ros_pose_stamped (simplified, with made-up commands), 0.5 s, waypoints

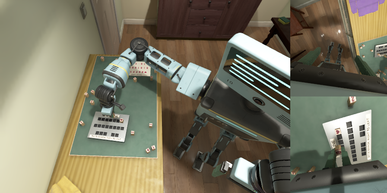R 340 -576 98, 1 0 -100, 91 41 1, 17. L 433 10 446, 0 0 -100, 0 -100 0, 110. Base. Camera 596 -184 949, -46 -29 -84, -54 84 0
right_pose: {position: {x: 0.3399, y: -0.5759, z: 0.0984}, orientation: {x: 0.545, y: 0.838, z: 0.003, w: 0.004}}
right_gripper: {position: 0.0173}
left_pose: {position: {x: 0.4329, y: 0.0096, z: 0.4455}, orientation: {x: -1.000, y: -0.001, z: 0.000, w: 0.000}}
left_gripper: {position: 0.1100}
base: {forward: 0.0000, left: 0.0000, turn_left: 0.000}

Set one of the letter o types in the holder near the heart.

right_pose: {position: {x: 0.3481, y: -0.5660, z: 0.0923}, orientation: {x: 0.535, y: 0.845, z: 0.004, w: 0.003}}
right_gripper: {position: 0.0003}
left_pose: {position: {x: 0.4321, y: 0.0096, z: 0.4458}, orientation: {x: -1.000, y: -0.001, z: 0.000, w: 0.000}}
base: {forward: -0.0001, left: 0.0000, turn_left: 0.000}
